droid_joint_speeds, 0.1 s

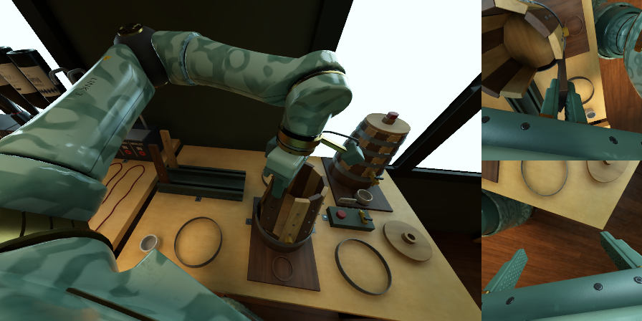R joints 115 79 -96 125 -122 119 132, 373 -358 289, 1 0 -100, 81 -59 1, 110. L joints 115 25 -95 115 -103 106 137, 366 64 299, -9 2 -100, -99 14 9, 10. Torso joints 316. Base. Head 29 45. Camera 145 39 594, 62 34 -71, 49 -87 0

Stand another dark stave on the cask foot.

[0.00, 0.01, 0.00, 0.00, 0.00, 0.00, -0.01, 0.00, -0.03, -0.11, 0.01, -0.05, -0.01, -0.02, 0.07, 1.00, 0.000, 0.000, 0.000, 0.00, 0.00, 0.00]
